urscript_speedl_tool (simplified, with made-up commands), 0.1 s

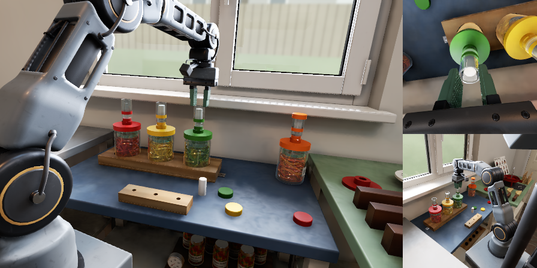R 1 106 747, 0 100 -1, -97 0 24, 28. Base. Camera 338, 1 27 96, 100 -5 0

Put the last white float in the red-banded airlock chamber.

speedl(in_tool([0.014, -0.003, -0.049, 0.00, 0.00, 0.00]), a=5)
rq_move(160)
set_base([0.000, 0.000, 0.00])
